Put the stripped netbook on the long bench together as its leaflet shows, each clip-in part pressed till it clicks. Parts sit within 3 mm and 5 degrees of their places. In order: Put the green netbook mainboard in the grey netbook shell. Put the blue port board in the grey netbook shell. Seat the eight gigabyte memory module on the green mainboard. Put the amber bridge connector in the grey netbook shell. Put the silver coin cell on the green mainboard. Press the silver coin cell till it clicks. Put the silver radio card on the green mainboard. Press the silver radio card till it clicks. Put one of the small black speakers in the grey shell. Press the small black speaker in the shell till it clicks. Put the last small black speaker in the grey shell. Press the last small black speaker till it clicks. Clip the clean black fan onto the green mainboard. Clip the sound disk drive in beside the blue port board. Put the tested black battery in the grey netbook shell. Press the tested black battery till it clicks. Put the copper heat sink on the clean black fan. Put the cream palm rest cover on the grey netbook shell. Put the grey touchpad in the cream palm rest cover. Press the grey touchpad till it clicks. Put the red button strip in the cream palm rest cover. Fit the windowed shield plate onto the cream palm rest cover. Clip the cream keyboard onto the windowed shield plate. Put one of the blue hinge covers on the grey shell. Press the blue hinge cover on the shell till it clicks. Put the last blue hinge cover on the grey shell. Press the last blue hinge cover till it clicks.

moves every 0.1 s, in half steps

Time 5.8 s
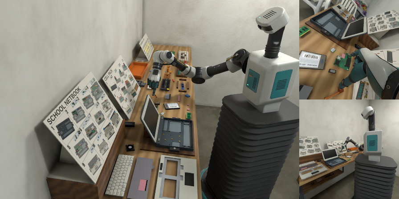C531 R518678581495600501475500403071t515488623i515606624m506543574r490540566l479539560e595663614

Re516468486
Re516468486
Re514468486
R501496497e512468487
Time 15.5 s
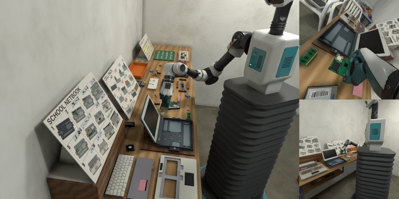C531 R540687550499600501477500403017t517524607i518568608m506545563r490543556l478541551e611660605

R578482435500512500500
R532476420499516498500
R482470406499520498500
R449468408502520499500
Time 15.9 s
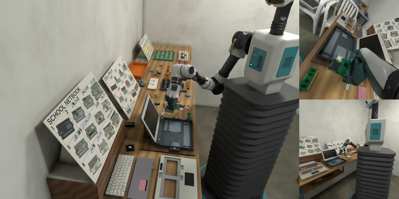C531 R544682536500600500467500406017t517524607i518568608m506545563r490543556l478541551e618668585

R449474425502516499500
R467484457502510499500
R487492483
R499494498
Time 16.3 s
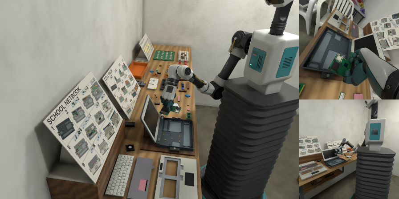C531 R538680528501600501461501408017t517524607i518568608m506545563r490543556l478541551e613667568

hold
Rt500505498i501491496
B499501505
B494504518
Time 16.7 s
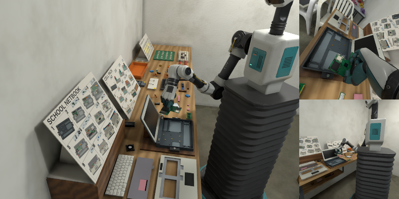C531 R538680527500600501462501408017t517524607i517568608m506545563r490543556l478541551e613667567

B488509536
B483513552
B480515562
B479515563
